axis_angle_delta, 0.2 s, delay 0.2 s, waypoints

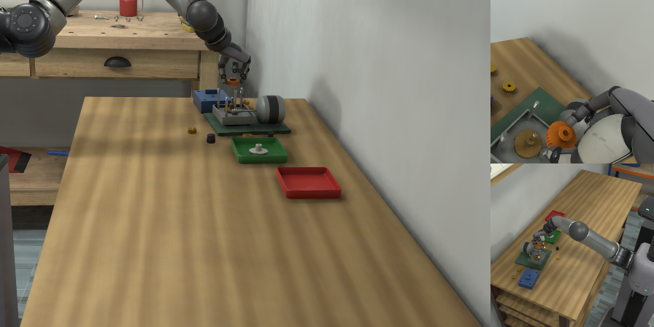R 143 -633 122, 28 8 -96, 26 -97 0, 17, tips 13 19 104, 13 59 105, 6 38 53, -8 36 47. Base. Camera -1640 -605 549, 94 -4 -34, -2 -100 4

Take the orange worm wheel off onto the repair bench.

position: 3.2 8.9 0.0; rotation: 0.00 0.00 1.00 17.0; gripper: 0.2; thumb: 0.1 0.8 -0.1; index: 0.1 -0.8 -0.1; middle: 0.0 0.0 0.0; ring: 0.0 -0.1 0.1
base: 0.0 -0.1 0.0
